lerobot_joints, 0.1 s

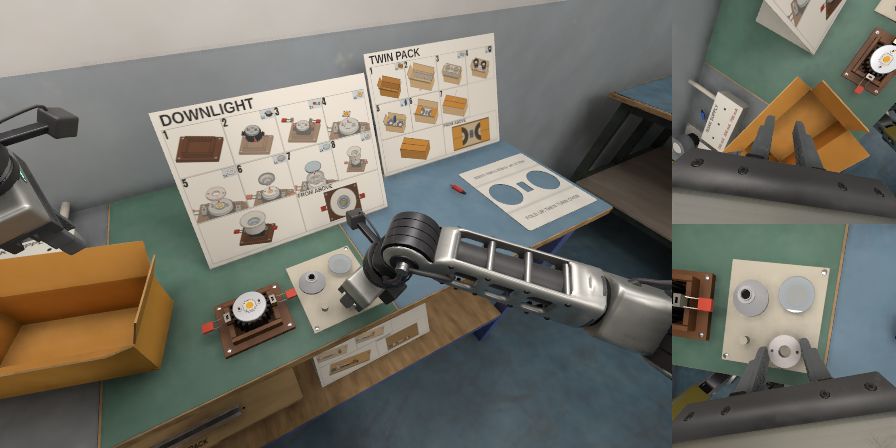R joints 53 25 -78 103 -131 73 23, 415 3 828, 22 28 -93, 79 -61 0, 43. L joints 61 93 -56 132 -101 87 -2, 345 383 1014, 26 14 -95, -62 -73 -28, 26. Torso joints 431. Base. Head 6 46. Camera 120 9 1306, 69 7 -72, 11 -99 0
{"right_j1.pos": 53.4, "right_j2.pos": 24.8, "right_j3.pos": -78.4, "right_j4.pos": 103.1, "right_j5.pos": -131.1, "right_j6.pos": 72.9, "right_j7.pos": 22.9, "right_grip.pos": 39, "left_j1.pos": 61.3, "left_j2.pos": 93.3, "left_j3.pos": -55.7, "left_j4.pos": 132.0, "left_j5.pos": -101.0, "left_j6.pos": 86.5, "left_j7.pos": -2.0, "left_grip.pos": 24, "t1.pos": 431.5, "forward.pos": 0.0, "left.pos": 0.0, "turn_left.pos": 0.0, "pan.pos": 6.1, "tilt.pos": 45.9}

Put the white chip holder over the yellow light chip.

{"right_j1.pos": 54.2, "right_j2.pos": 23.6, "right_j3.pos": -78.1, "right_j4.pos": 104.7, "right_j5.pos": -131.0, "right_j6.pos": 75.3, "right_j7.pos": 25.0, "right_grip.pos": 33, "left_j1.pos": 61.3, "left_j2.pos": 93.3, "left_j3.pos": -55.7, "left_j4.pos": 132.0, "left_j5.pos": -101.0, "left_j6.pos": 86.4, "left_j7.pos": -2.0, "left_grip.pos": 24, "t1.pos": 431.5, "forward.pos": -0.1, "left.pos": 0.0, "turn_left.pos": 0.0, "pan.pos": 6.0, "tilt.pos": 45.9}
